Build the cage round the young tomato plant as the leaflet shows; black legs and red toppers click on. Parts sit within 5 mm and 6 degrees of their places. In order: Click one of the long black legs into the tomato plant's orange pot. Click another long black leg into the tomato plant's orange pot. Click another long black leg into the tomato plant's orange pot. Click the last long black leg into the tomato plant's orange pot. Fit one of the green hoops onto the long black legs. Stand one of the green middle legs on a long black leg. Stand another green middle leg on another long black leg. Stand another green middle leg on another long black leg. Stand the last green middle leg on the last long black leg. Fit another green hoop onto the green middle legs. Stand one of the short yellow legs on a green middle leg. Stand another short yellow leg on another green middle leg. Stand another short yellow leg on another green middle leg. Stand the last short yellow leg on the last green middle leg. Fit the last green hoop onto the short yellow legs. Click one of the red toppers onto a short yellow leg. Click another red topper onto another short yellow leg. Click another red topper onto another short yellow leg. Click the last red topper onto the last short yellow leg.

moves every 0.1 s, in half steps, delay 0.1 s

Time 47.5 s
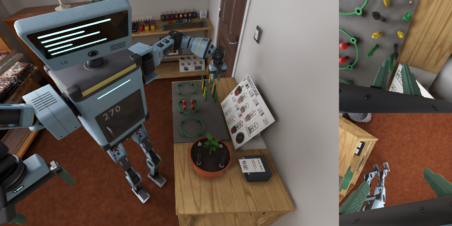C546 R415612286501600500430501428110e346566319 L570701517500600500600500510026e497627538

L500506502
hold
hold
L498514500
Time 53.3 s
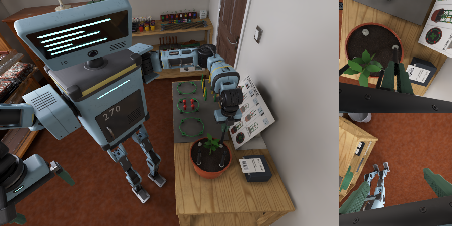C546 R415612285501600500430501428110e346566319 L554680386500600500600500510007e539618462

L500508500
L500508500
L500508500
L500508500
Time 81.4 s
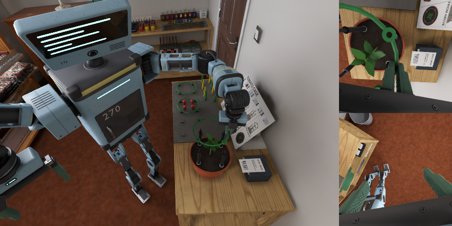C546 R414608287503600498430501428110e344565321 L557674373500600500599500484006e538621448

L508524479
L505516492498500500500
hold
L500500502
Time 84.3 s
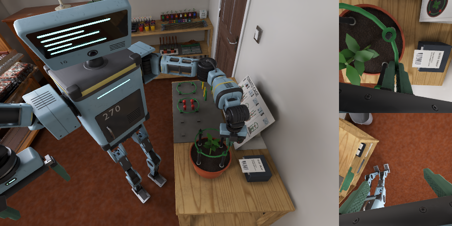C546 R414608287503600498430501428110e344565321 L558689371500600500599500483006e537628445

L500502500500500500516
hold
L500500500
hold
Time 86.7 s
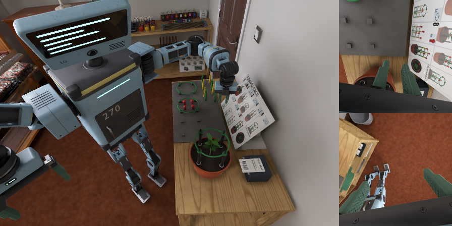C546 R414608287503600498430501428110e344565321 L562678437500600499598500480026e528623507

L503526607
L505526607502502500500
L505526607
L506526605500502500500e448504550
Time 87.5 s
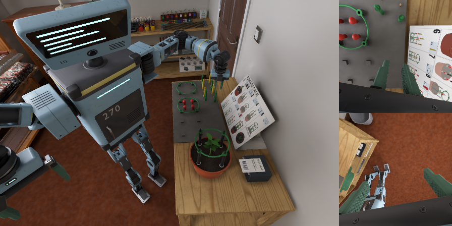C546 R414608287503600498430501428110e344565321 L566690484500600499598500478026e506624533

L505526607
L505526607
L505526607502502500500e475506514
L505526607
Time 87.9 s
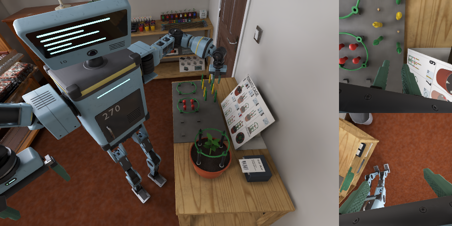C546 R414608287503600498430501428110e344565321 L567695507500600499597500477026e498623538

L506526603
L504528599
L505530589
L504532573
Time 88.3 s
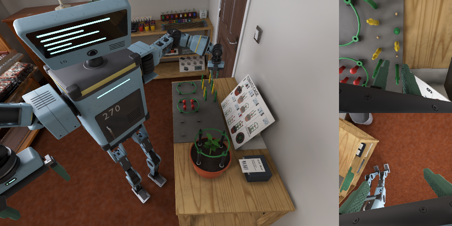C546 R414608287503600498430501428110e344565321 L569701530500600500597500476026e495624539

L504532550500502500500
L502530528e508514495
L501522512
hold
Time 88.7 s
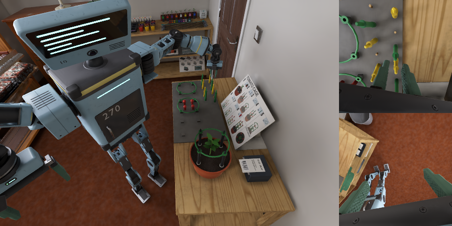C546 R414608287503600498430501428110e344565321 L570708542500600500597500475026e498626538

L500502502
hold
hold
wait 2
L500498498
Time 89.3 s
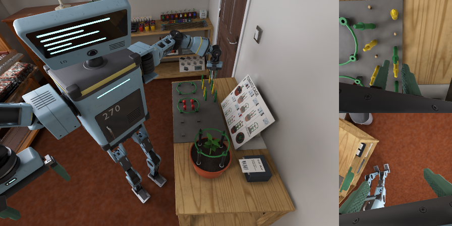C546 R414608287503600498430501428110e344565321 L570710543500600500597500475026e498626538

hold
L500498498
hold
hold
L500512504
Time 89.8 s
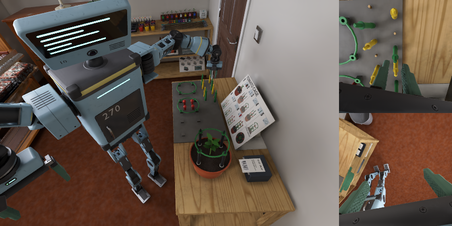C546 R414608287503600498430501428110e344565321 L570709542500600500597500475026e498626538

L500524506
L500532504
L500532502
L500526502
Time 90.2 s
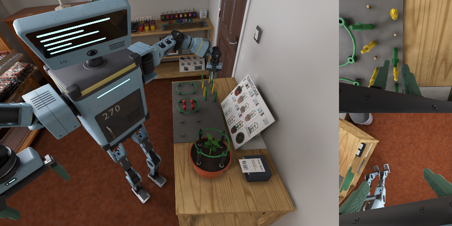C546 R414608287503600498430501428110e344565321 L570714543500600500597500475026e500627537

L500520500
L500514500
L500510500
hold
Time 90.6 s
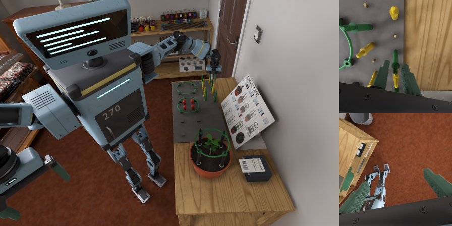C546 R414608287503600498430501428110e344565321 L570718543500600500597500475026e502628535

hold
L500500500500500500474
hold
hold
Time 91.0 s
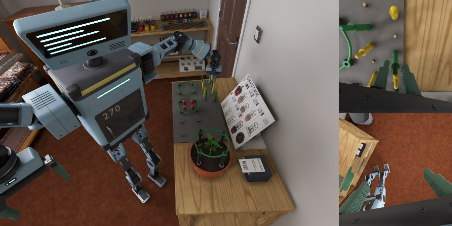C546 R414608287503600498430501428110e344565321 L570719543500600500597500475019e502628535

hold
L500496498
L500478498
L500456500
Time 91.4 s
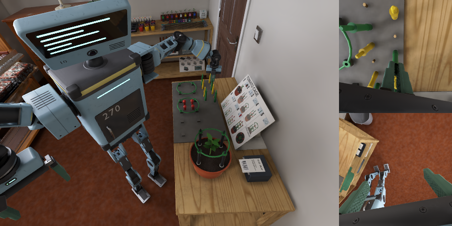C546 R414608287503600498430501428110e344565321 L570719543500600500597500475006e502628535

L498428502
L498406500e464488519
L498396498e466488517
L499394492e475486512
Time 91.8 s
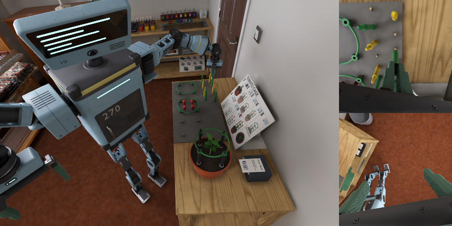C546 R414608287503600498430501428110e344565321 L570701543500600500597500475006e494624540

L500394480e481484509
L497400464
L495412441
L494426423
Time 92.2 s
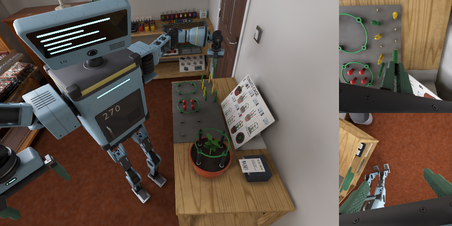C546 R414608287503600498430501428110e344565321 L569681539500600500597500475006e492622541

L493440411
L492454401e513502493
L491468395e519506491
L493476393e525504488
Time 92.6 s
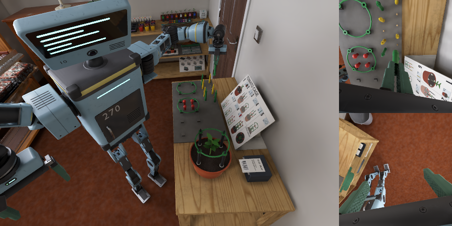C546 R414608287503600498430501428110e344565321 L567667520500600500597500475006e493620540

L491478395e531502484
L491482393
L491482393
L491484393
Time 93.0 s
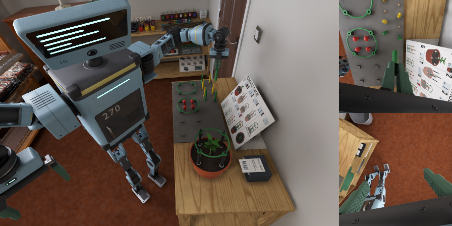C546 R414608287503600498430501428110e344565321 L564662497500600500597500475006e499620537

L491484393
L491482391
L491482393
L491482393
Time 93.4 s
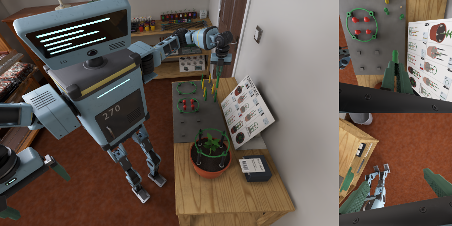C546 R414608287503600498430501428110e344565321 L562659473500600500597500475006e510621529

L491482393
L491482393
L493482393
L493484393
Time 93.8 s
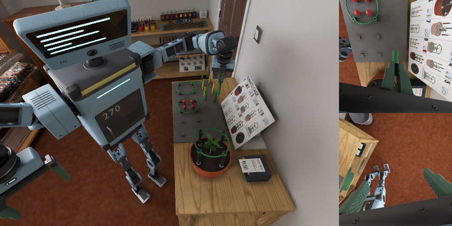C546 R414608287503600498430501428110e344565321 L559655450500600500597500475006e523622515

L491484393500500498500e547494416
L491486393e541490413
L491486393e538490409
L489490391e530484408
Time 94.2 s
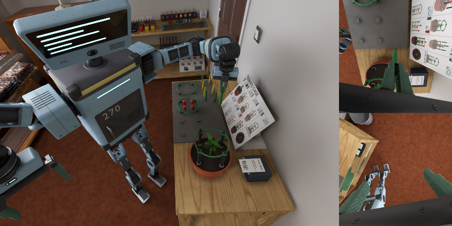C546 R414608287503600498430501428110e344565321 L557651426500600500597500475006e534621496

L491490391e524478408
L491488393e516470407
L491496393e510472406
L491494391e504476402
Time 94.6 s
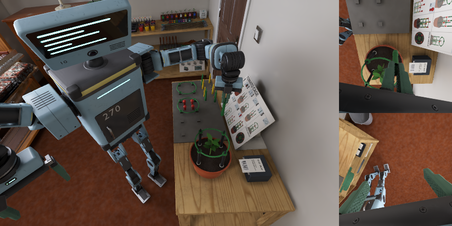C546 R414608287503600498430501428110e344565321 L554649403500600501597500475006e539617475

L491498393e498486400
L491500393
L491500395
L492506401
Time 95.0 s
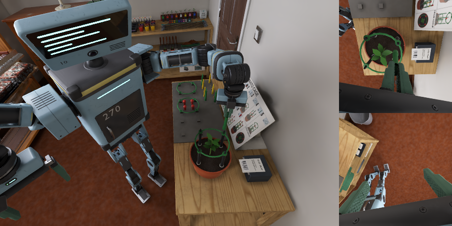C546 R414608287503600498430501428110e344565321 L552648379500600500597500475006e538613453

L493512415
L493518433
L497522458
L500524478
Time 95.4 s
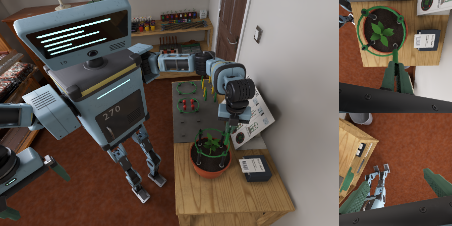C546 R414608287503600498430501428110e344565321 L549650360500600500597500475006e533612434

L501516492
hold
hold
hold
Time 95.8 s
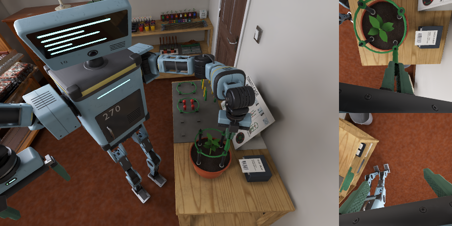C546 R414608287503600498430501428110e344565321 L549654357500600500597500475006e532614431

hold
L500502500
L502504500
L502506500
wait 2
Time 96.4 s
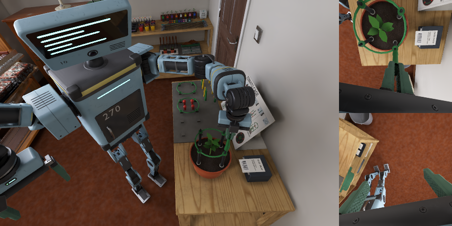C546 R414608287503600498430501428110e344565321 L549655357500600500597500475006e532614431

hold
L500502500
L500506500
L500510500
L500510500
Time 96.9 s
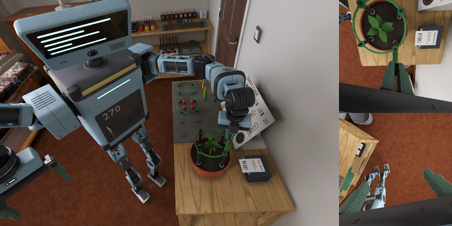C546 R414608287503600498430501428110e344565321 L549655357500600500597500475006e532614431

L500508500
L500508500
L498510498
L498510498
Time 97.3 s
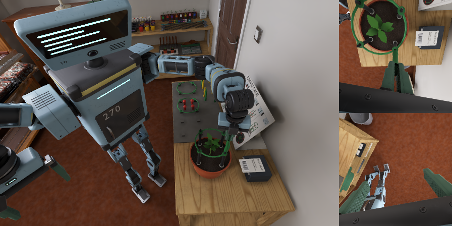C546 R414608287503600498430501428110e344565321 L549657357500600500597500475006e532615432

L500510500
L500510500
L500510500
L500508500
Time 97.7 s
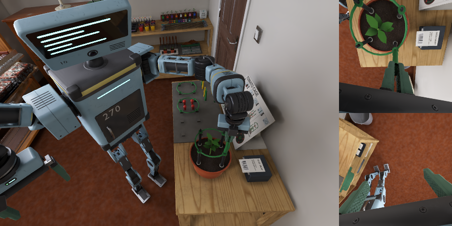C546 R414608287503600498430501428110e344565321 L549660357500600500597500475006e532617432

L500510500
L500510500
L500510500
L500508500
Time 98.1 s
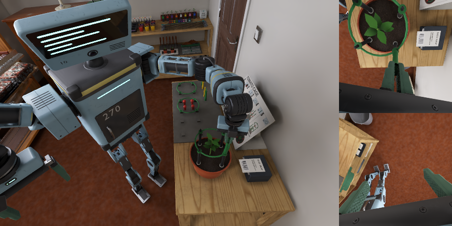C546 R414608287503600498430501428110e344565321 L549662357500600500597500475006e532618432

L500508500
hold
hold
L502502500500500500516
hold
